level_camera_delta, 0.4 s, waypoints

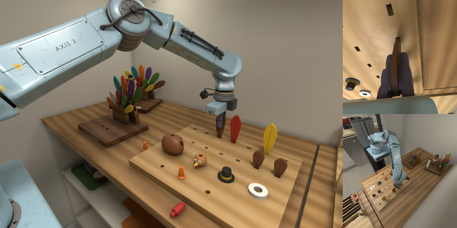R 174 282 600, 0 100 0, 66 0 75, 6. Base. Camera 363, -1 38 93, 100 1 0

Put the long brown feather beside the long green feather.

R499489500500500500494 B500500500
